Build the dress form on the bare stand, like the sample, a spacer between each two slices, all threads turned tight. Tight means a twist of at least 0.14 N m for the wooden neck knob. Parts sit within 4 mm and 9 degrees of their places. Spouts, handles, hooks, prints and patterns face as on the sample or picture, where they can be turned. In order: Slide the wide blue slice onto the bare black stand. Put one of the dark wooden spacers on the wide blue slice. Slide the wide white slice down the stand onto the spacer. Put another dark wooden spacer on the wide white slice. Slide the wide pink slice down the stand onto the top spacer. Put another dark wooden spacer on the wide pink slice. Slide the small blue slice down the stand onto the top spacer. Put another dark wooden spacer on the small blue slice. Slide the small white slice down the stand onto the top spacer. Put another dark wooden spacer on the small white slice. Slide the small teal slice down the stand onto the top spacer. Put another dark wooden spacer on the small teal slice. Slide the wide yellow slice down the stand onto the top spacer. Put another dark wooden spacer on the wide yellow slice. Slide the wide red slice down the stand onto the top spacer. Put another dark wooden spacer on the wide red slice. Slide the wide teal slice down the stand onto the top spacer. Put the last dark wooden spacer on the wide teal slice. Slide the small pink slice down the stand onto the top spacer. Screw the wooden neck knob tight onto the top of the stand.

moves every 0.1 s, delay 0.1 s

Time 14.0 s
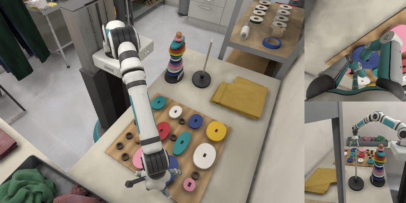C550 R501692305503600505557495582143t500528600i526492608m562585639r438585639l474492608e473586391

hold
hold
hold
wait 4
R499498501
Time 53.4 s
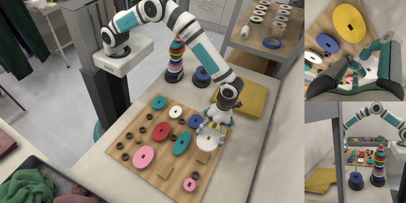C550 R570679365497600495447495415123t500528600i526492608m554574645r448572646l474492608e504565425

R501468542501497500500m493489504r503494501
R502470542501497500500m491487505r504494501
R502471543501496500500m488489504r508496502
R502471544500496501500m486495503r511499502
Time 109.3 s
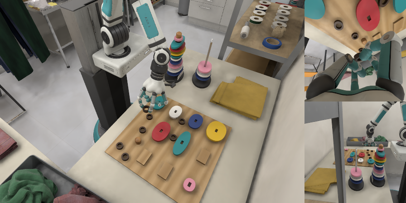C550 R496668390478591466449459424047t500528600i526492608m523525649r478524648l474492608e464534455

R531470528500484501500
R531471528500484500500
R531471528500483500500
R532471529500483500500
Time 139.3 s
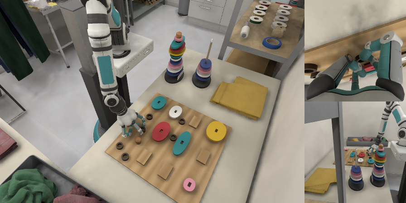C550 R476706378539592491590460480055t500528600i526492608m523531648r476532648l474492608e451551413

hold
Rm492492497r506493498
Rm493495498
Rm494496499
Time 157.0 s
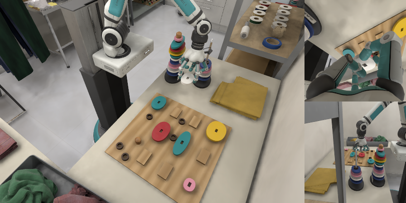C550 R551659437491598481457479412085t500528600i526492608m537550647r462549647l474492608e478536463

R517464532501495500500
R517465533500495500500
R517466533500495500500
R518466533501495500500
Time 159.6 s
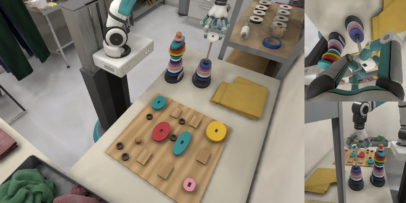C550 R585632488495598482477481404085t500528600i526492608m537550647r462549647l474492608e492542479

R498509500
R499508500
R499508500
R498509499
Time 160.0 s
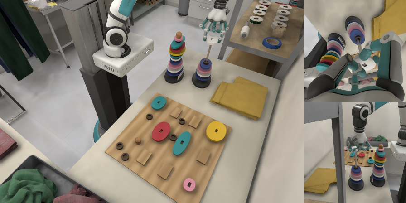C550 R585636488495598482477481404085t500528600i526492608m537550647r462549647l474492608e493543479

R498512499
R498521500
R498529500
R499534500
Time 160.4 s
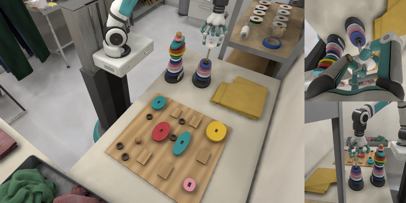C550 R585643488495598482477481404085t500528600i526492608m537550647r462549647l474492608e495544479

R499537499
R499536499
R498533500
R498527500
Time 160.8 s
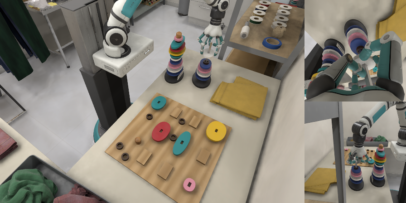C550 R585659488494598482477481404085t500528600i526492608m537550647r462549647l474492608e501548480

R498519500
R498512500
R499507500
R499503499
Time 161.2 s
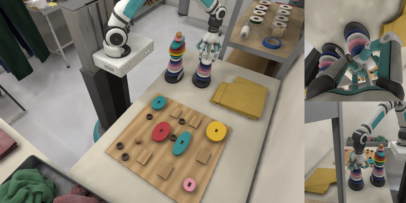C550 R585669488495598482477481404085t500528600i526492608m537550647r462549647l474492608e505551481

hold
hold
Rm506508500r494508500
Rm509512499r491512499
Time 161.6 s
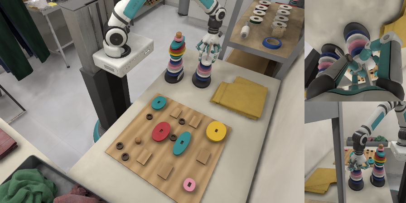C550 R585670488495598482477481404085t500528600i526492608m537550647r462549647l474492608e505552481

Rm510514498r490514498
Rm509512498r491512497
Rm503505500r497506499
Rm500500501r500501500
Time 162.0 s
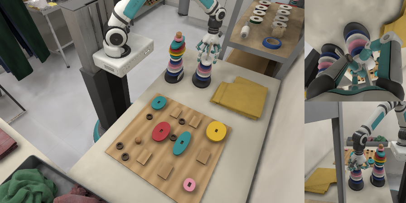C550 R585670488495598482477481404107t500528600i526492608m547563646r453562646l474492608e505552481

Rm498498501r502499501
Rm498498501r502498501
hold
hold
R499494502r501500500
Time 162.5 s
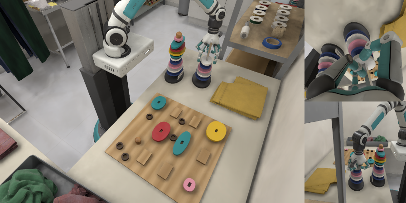C550 R585670488495598482477481404107t500528600i526492608m546563647r454563647l474492608e505552481

R499487503
R500479505
R500473507
R500463507
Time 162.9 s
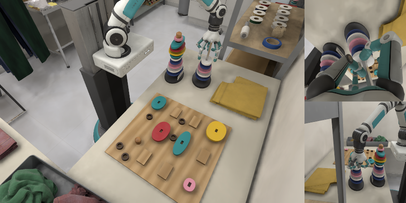C550 R586665490495598482477481404106t500528600i526492608m546563647r454563647l474492608e504550482

R499454505
R496450497
R493451488499500501500
R489460474
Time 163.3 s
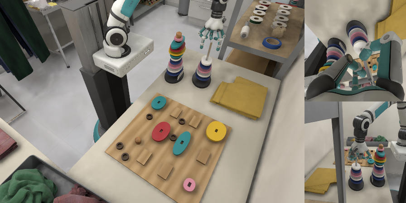C550 R585647491495598482477482404106t500528600i526492608m546563647r455563647l474492608e497545480

R486470462498500500500
R482483455498500500500
R480493452498500501500
R479501452497500501500
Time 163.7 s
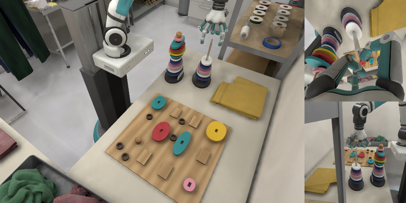C550 R580633476495598480478479405106t500528600i526492608m546563647r455563647l474492608e487539475

R478507453497500500500
R476514456497499500500
R475519458497499501500
R475524461497500501500
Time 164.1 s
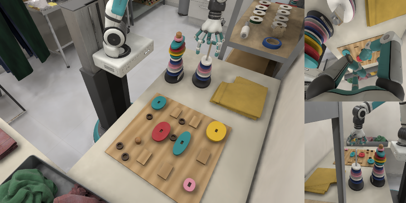C550 R570637455494597477478476405106t500528600i526492608m546563647r455563647l474492608e480536470

R476527463
R477529464498500500500
R477529463497500500500
R478529462497500500500
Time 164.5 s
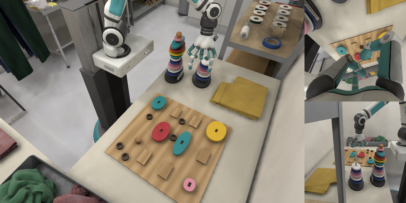C550 R560649438493596474479473406106t500528600i526492608m546563647r455563647l474492608e478536466

R480529461497500500500
R481529461
R481530462498499500500
R481531462498499500500
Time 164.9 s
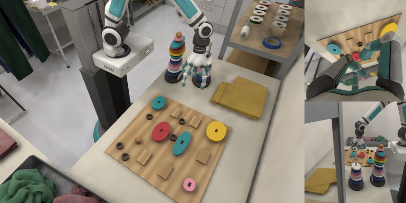C550 R551662421493595471479470407106t500528600i526492608m546563647r455563647l474492608e481537461

R482532464498500500500
R484534466
R486536469
R489535477
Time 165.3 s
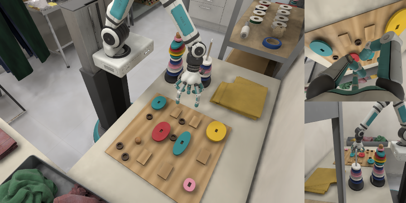C550 R544677405492595469479468408106t500528600i526492608m546563647r455563647l474492608e487541452

R492531485
R496523492
R498515497
R499507500
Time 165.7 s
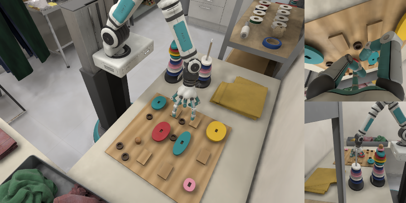C550 R541691397492595469479468408106t500528600i526492608m546563647r455563647l474492608e495548445

hold
hold
hold
Rm490487502r510486502
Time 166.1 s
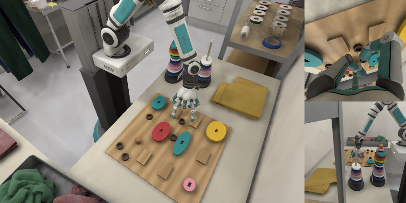C550 R541693397493595468479467408106t500528600i526492608m546563647r455563647l474492608e496549444

Rm490486502
Rm490486502r510486502
Rm492489500r508489500
Rm494492499r506492499
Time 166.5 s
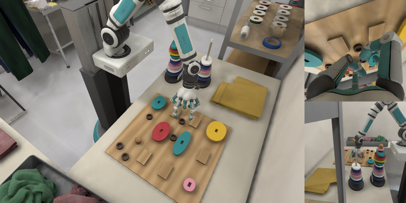C550 R541693397493595468479467408084t500528600i526492608m536550649r464549649l474492608e496549444

Rr504494498
Rm497496498r502496498
Rr501498499
hold
hold
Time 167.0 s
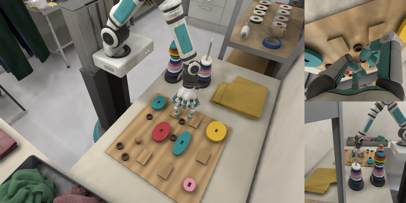C550 R541693397493595468479467408071t500528600i526492608m530542647r470541647l474492608e496549444

R498505499
R498511499
R499516500
R499519500
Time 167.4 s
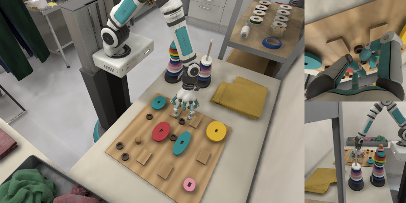C550 R540697397493595468479467408071t500528600i526492608m530541647r470541647l474492608e498550443

R499518500
R499514500
R499510500
R499506500
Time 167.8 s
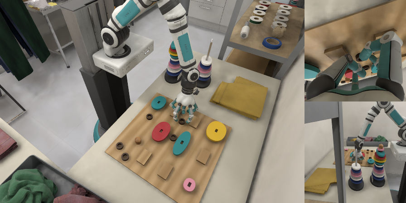C550 R540704397493595468479467408071t500528600i526492608m530541647r470541647l474492608e503555440

R498503500
hold
hold
hold
Rm494492501r506492501
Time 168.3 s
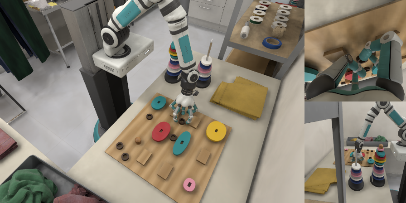C550 R540706397493595468479467408071t500528600i526492608m530541647r470541647l474492608e504556440

hold
Rm494492501r506492501
Rm494491500r507491500
Rm493491499r507491499
